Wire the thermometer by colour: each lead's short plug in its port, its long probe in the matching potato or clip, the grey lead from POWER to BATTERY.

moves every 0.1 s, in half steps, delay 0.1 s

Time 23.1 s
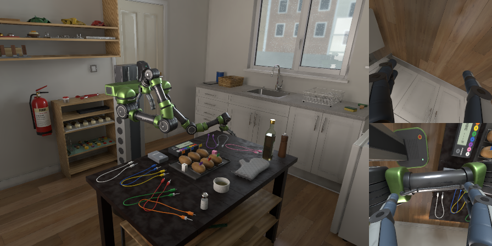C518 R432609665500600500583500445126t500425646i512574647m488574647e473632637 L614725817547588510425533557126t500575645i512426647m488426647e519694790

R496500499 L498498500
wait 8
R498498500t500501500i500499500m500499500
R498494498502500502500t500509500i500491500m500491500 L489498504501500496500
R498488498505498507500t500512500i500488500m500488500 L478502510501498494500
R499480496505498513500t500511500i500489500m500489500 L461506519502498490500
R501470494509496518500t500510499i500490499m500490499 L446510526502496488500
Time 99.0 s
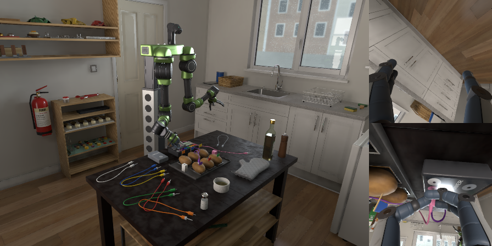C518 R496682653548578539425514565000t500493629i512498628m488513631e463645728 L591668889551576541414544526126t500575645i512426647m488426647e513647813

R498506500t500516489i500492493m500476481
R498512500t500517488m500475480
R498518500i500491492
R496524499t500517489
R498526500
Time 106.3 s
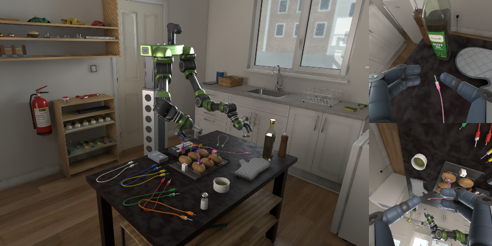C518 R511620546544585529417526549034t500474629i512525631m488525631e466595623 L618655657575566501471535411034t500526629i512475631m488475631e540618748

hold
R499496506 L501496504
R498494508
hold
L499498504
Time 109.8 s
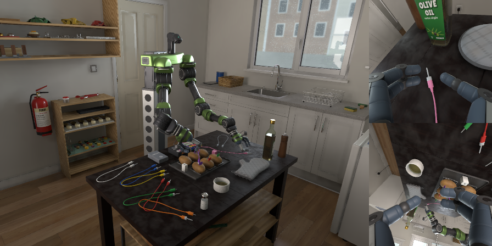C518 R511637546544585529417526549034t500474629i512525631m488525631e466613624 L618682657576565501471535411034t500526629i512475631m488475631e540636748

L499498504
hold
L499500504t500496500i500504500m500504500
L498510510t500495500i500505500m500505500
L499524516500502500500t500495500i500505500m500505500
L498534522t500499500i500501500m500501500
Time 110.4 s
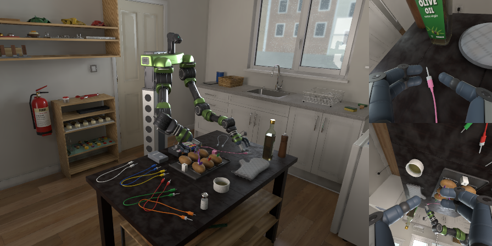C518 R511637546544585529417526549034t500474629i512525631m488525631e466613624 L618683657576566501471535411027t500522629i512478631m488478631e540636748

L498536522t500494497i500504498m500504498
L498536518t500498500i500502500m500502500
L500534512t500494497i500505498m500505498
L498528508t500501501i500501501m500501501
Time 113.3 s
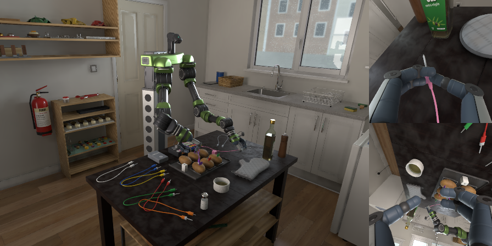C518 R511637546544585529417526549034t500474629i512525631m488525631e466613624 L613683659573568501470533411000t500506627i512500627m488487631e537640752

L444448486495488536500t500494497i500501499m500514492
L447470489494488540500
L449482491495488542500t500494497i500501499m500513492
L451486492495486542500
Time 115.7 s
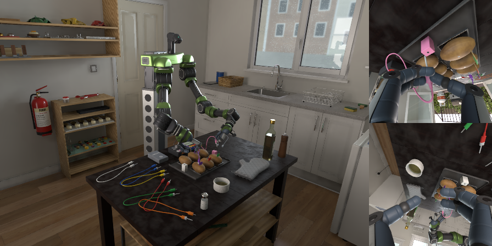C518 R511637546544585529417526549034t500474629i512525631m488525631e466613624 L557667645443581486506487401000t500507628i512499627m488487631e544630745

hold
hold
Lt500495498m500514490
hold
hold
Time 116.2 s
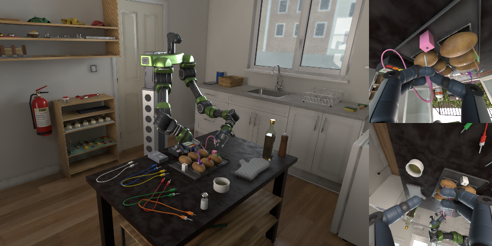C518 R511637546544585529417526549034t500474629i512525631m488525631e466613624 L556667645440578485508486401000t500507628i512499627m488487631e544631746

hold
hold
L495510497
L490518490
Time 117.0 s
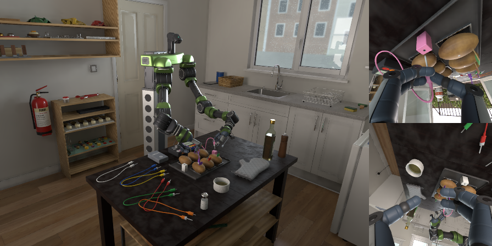C518 R511638546544585529417526549034t500474629i512525631m488525631e466613624 L555670643440578485508486401000t500508629i512499627m488487631e544630744

hold
hold
hold
hold
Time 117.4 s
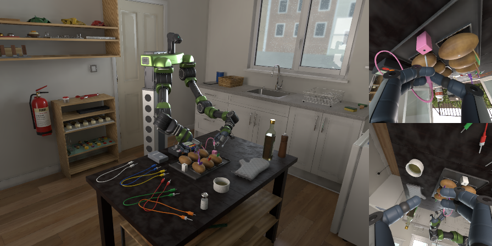C518 R511637546544585529417526549034t500474629i512525631m488525631e466613624 L555670643440578485508486401000t500508629i512499627m488487631e544630744

L507506507493500505500
L512512511486498507500
L510516512486498507500
L500510508
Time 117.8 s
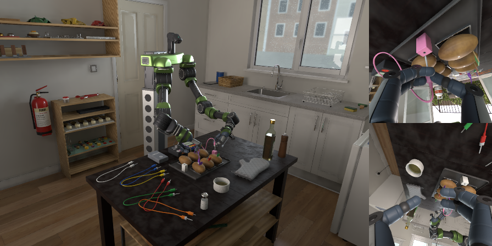C518 R511638546544585529417526549034t500474629i512525631m488525631e466613624 L556671644438576481508482402000t500508629i512499627m488487631e544631746

L495506503
L491504502
L491504502
L493504503
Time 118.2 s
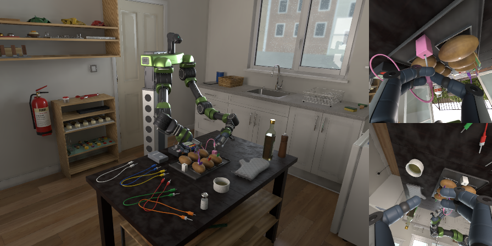C518 R511638546544585529417526549034t500474629i512525631m488525631e466613624 L555673644437575479509480402000t500508629i512499627m488487631e544632747

L497504504
L501504504
L505508507
L505510507
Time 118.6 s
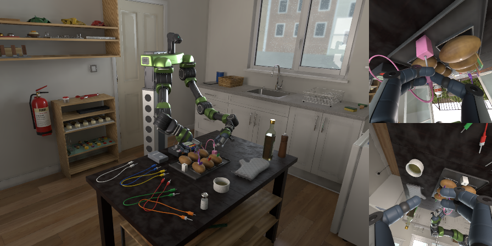C518 R511637546544585529417526549034t500474629i512525631m488525631e466613624 L555674644437575479509480402000t500508629i512499627m488487631e544633747

L503508507
hold
hold
hold
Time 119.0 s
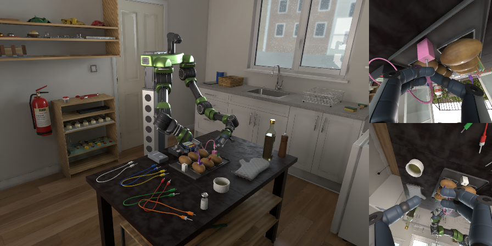C518 R511638546544585529417526549034t500474629i512525631m488525631e466613624 L556675645437575479509480402000t500508630i512499627m488487631e544633748

hold
hold
hold
L500508502
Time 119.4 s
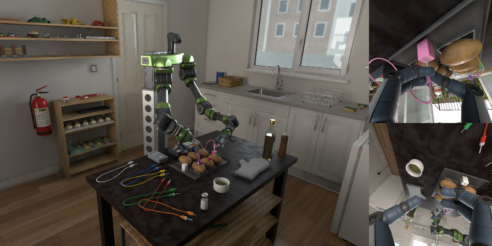C518 R511637546544585529417526549034t500474629i512525631m488525631e466613624 L556675645437575479509480402000t500508630i512499627m488487631e544633748

L500518502m500515489
L499526504t500494497
L497530504t500491495i500503498m500517488
L497530504t500489493i500505496m500518486
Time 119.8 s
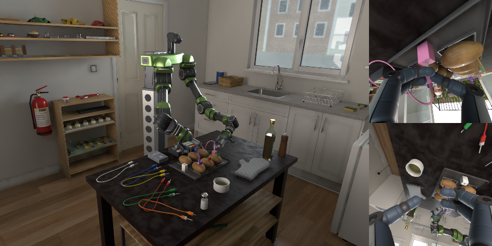C518 R511637546544585529417526549034t500474629i512525631m488525631e466613624 L556678645437575479509480403000t500508629i512499627m488487631e544632747

L497530504t500488493i500506496m500520485
L497532504t500486492i500507495m500522484
L497526504t500485490i500508494m500523482
L497518504
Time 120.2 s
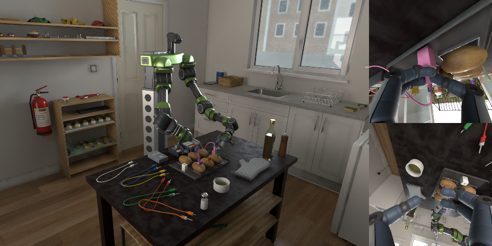C518 R510637546544585529417526549034t500474629i512525631m488525631e467613623 L556681644437574479509480402000t500507628i512500626m488487630e545632747

hold
Lt500485491
hold
Lt500482485m500520489
L497514504
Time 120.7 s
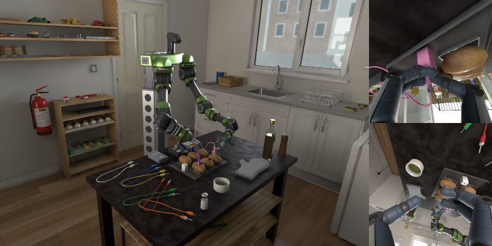C518 R510637546544585529417526549034t500474629i512525631m488525631e467613623 L556681644437574478509479403000t500507628i512501626m488487630e545631747

L499506504500500500500
L499498506t500487490i500505497m500516493
Lt500495497i500502499m500506498
Lt500501500i500499500m500500499
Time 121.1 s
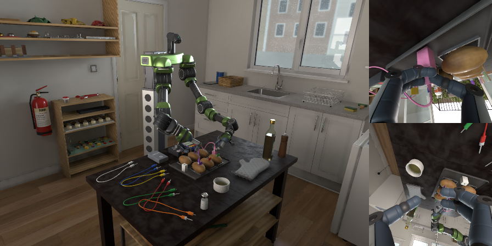C518 R511638546544585529417526549034t500474629i512525631m488525631e467613623 L556681644437574479509480403000t500506627i512501626m488486631e545632747

L499498506498500500500t500503500i500498500m500498499
Lt500504500i500497500m500497500
L497498504t500504500i500496500m500496500
Lt500508502i500486503m500493501
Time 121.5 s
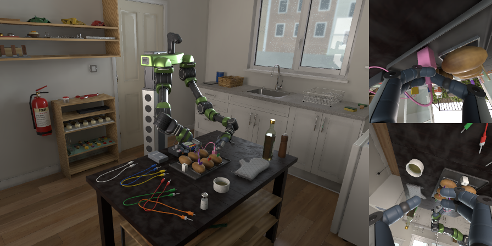C518 R511637546544585529417526549034t500474629i512525631m488525631e467613624 L556681645437574478509479403000t500509627i512500626m488484630e545632747

Lt500508502i500485504m500496500
Lm500501500
Lt500504501i500492503
L499498504t500505501i500492502m500499500
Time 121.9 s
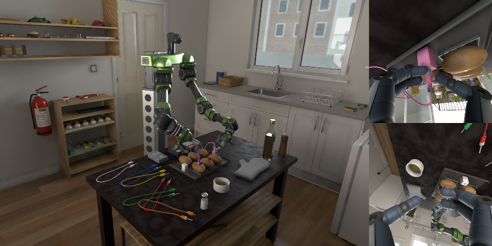C518 R511637546544585529417526549034t500474629i512525631m488525631e466613624 L556681644437574478509479403017t500517629i512486629m488480631e544632748

L507490506t500508501i500490501m500494500
L516482510i500491500
L529468516i500495500
L540458523
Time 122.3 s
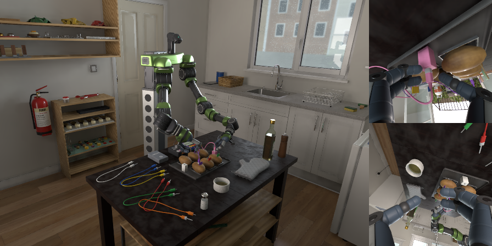C518 R511637546544585529417526549034t500474629i512525631m488525631e466613624 L557680645437574478509479403031t500524630i512476631m488477631e545632748

L557442530
L566428536
L562410535500500498500
L543400529501502494500
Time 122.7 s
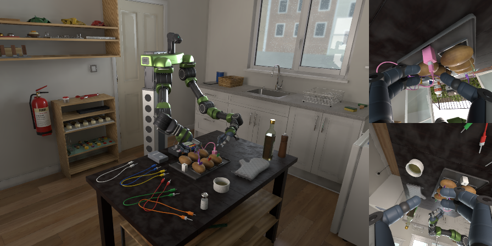C518 R511637546544585529417526549034t500474629i512525631m488525631e466613624 L566671649437574478509479403034t500526630i512475631m488475631e549631750

L505404515505506485500
L467420503510508473500
L442438494511510466500
L432450492512512464500
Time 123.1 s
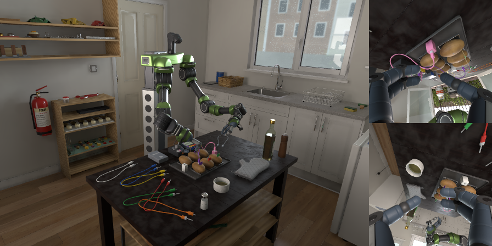C518 R511637546544585529417526549034t500474629i512525631m488525631e466613624 L569655652442580481505481402034t500526630i512475631m488475631e550630749

L432456492512512464500
L434460493511512466500
L442466492510510469500
L454472495509508477500
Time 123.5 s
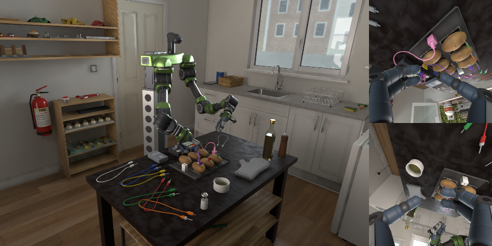C518 R511637546544585529417526549034t500474629i512525631m488525631e466613624 L558648651461591491495488401034t500526630i512475631m488475631e542630744

L472482498505504485500
hold
hold
hold
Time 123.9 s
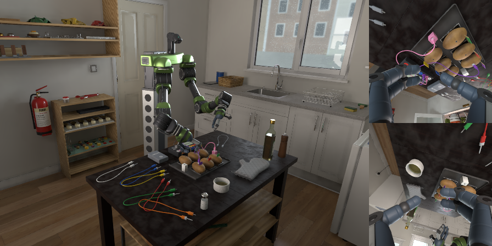C518 R511638546544585529417526549034t500474629i512525631m488525631e467613624 L553644650471596496491493401034t500526630i512475631m488475631e538629741

R499496504 L498498502
R497488504e500484498 L498488502e501486496
R497472504e500468498 L498472502e501470496
R497452504e501452496 L499454504e503454496
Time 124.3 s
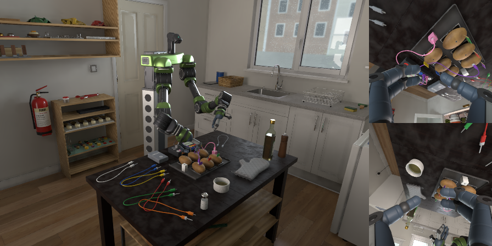C518 R511637546544585529417526549034t500474629i512525631m488525631e467613624 L553644650471596496491493401034t500526630i512475631m488475631e538629741

R499438504e501442496 L499440504e503444495
R499434504e501440496 L499436504e503442495
R499440504e501442496 L500442502e503442496
R499446504e500442498 L500446502e501444496
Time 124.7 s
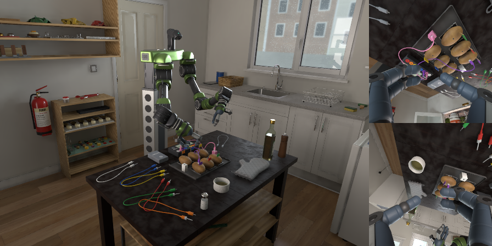C518 R510628546544585529417526549034t500474629i512525631m488525631e466605623 L553635650471596496491493401034t500526630i512475631m488475631e538621741

R499452504e500444498 L498452502e500446498
R499462504e500450500 L497462504e500452502
R499478504
L499492504
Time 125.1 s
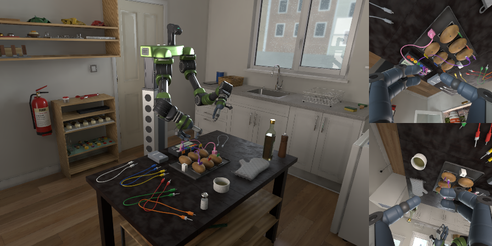C518 R511619546544585529417526549034t500474629i512525631m488525631e466594624 L553626650471596496491493401034t500526630i512475631m488475631e538611741

hold
hold
hold
hold
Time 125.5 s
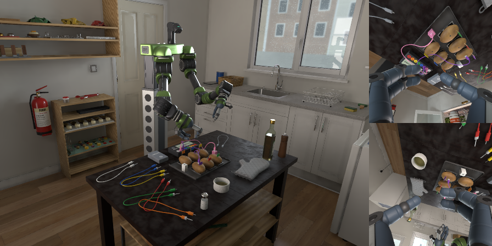C518 R511619546544585529417526549034t500474629i512525631m488525631e466594624 L553626650471596496491493401034t500526630i512475631m488475631e538610741

B500499500
B497496502
B493490505
B489484508
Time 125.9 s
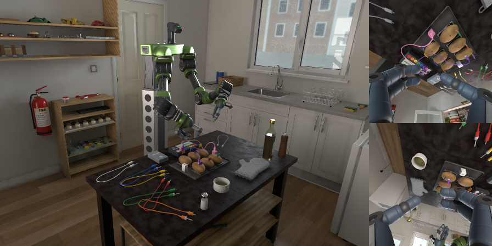C518 R511619546543585529417526549034t500474629i512525631m488525631e466594623 L553626649471596496491493401034t500526630i512475631m488475631e537610741

B486477511
B482472514
B478466517
B475461519
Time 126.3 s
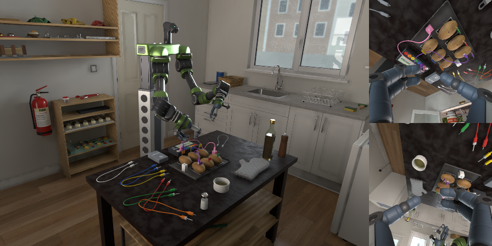C518 R508619541543585530415526546034t500474629i512525631m488525631e461594617 L547626646471596495494493400034t500526630i512475631m488475631e529610737

B472456521
B470453523
B468449525
B466446527
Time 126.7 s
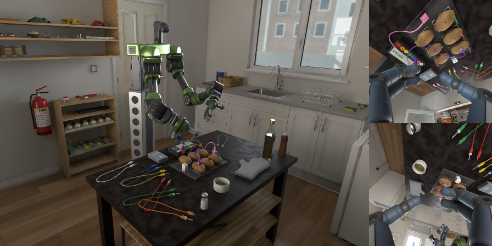C518 R504619532541585533413526541034t500474629i512525631m488525631e453594605 L536626640471596493500493400034t500526630i512475631m488475631e512610729

B465444528
B464443528
B463442528
B463442528
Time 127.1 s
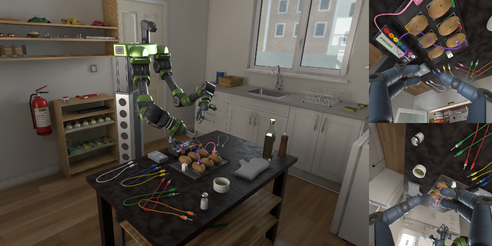C518 R500619520538585536409526533034t500474629i512525631m488525631e443594589 L523626630472596491509493401034t500526630i512475631m488475631e492610717

B464442528
B465443528
B466446527
B468449525
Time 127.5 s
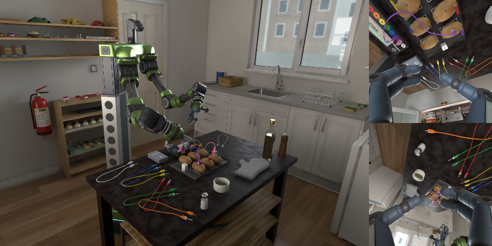C518 R496619507535585539407526526034t500474629i512525631m488525631e433594571 L510626618473596488517493402034t500526630i512475631m488475631e472610703

B469452523
B472455522
B475460520
B478465517
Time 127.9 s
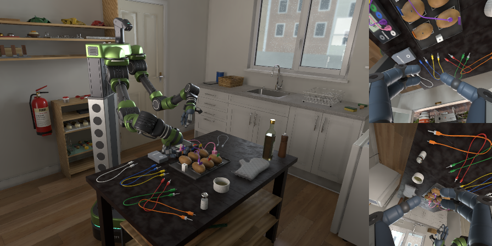C518 R494619496532585542405526519034t500474629i512525631m488525631e427594555 L500626608474596486524493403034t500526630i512475631m488475631e456610689

B481471514
B485477512
B488483509
B492488506
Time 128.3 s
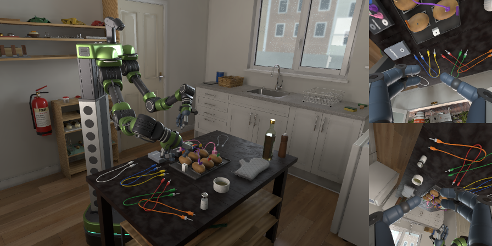C518 R493619489530585543405526515034t500474629i512525631m488525631e424594545 L494626601475596485528493404034t500526630i512475631m488475631e446610681

hold
hold
hold
hold
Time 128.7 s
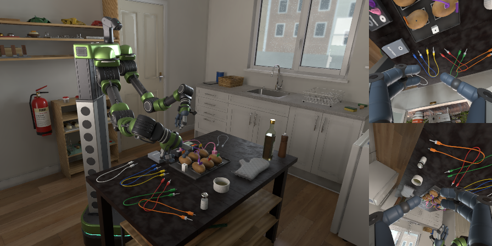C518 R493619487529585543404526514034t500474629i512525631m488525631e423594543 L492626599475596485529493405034t500526630i512475631m488475631e444611678

hold
hold
hold
hold
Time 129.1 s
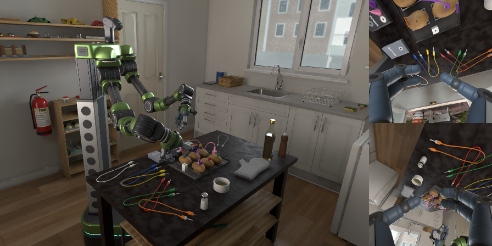C518 R493619488529585543404526514034t500474629i512525631m488525631e423594543 L492626599475596485529493405034t500526630i512475631m488475631e444610678

hold
L489512504503502495500
L476528505507506487500
L460550506513510476500
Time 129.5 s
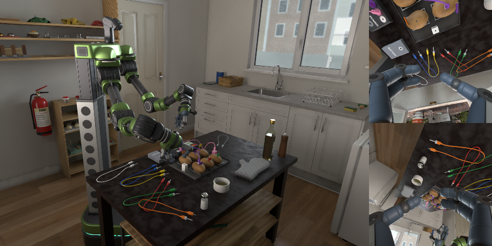C518 R493619488529585543404526514034t500474629i512525631m488525631e423594543 L492626599475596485529493405034t500526630i512475631m488475631e444611678

L450564506517512469500
L443574507519512465500
L441578508519512465500
L441580508520514463500
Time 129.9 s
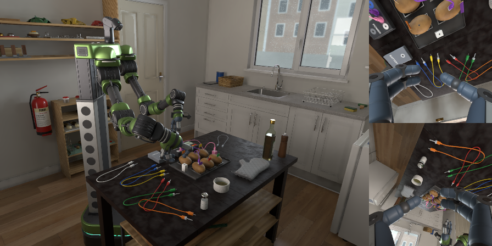C518 R493619488529585543404526514034t500474629i512525631m488525631e423594542 L484638600493600497521499402034t500526630i512475631m488475631e431621679

L441580508522514464500
L440580506522514464500
L440580506522514464500
L440580506520514463500
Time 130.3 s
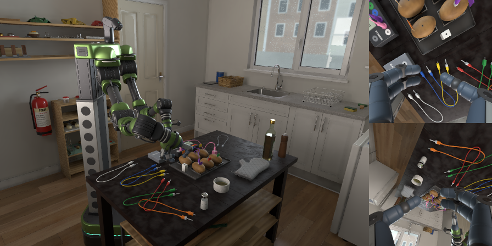C518 R493619488529585543404526514034t500474629i512525631m488525631e423594542 L474653601515598510513508401034t500526630i512475631m488475631e418629682

L439580508520514463500
L439580508520514463500
L439582508520514463500
L442580506520514463500
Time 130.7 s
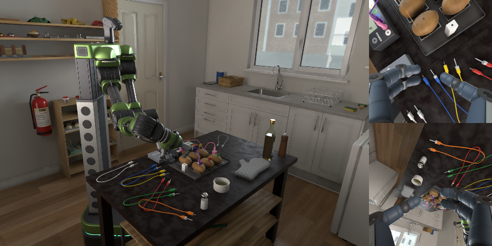C518 R493619488529585543404526514034t500474629i512525631m488525631e423594542 L466665602535592518508517402034t500526630i512475631m488475631e410633686

L443576507519514465500
L452564506516512471500
L460550504513510476500
L477530503
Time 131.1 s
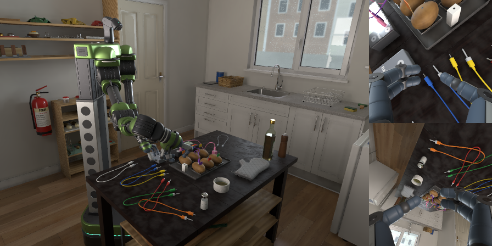C518 R493619488529585543404526514034t500474629i512525631m488525631e423594543 L457678603555580525505527404034t500526630i512475631m488475631e401637689

L487514503
hold
hold
hold
